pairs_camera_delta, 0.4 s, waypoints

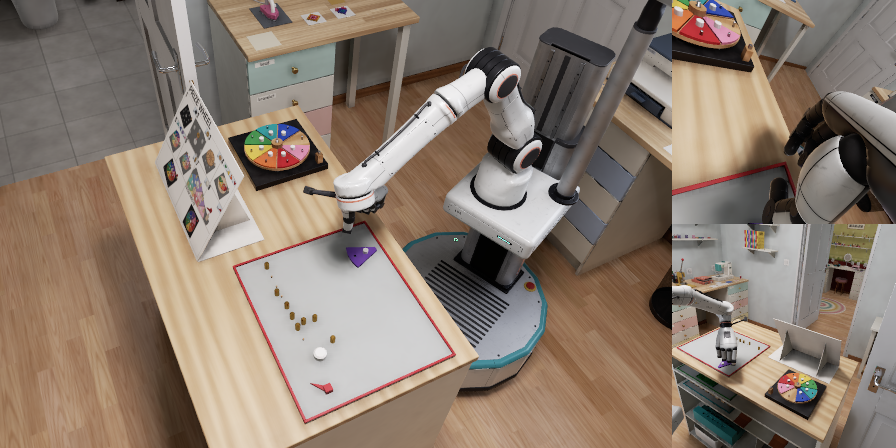R 45 -16 1606, -5 63 77, 28 -73 62, 20, tips 24 37 155, 25 95 156, 9 62 106, -14 57 94, -30 56 84. Base. Camera 1267, 5 -66 -75

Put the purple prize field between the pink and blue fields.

position x=+39 y=+66 z=-29 rotation rx=-1.0 ry=+8.2 rz=+8.3 grip=-1 thumb thumb_x=+0 thumb_y=+0 thumb_z=+0 index index_x=+0 index_y=+0 index_z=+0 middle middle_x=+0 middle_y=+0 middle_z=+0 ring ring_x=+0 ring_y=+0 ring_z=-1 little little_x=+0 little_y=+0 little_z=+0
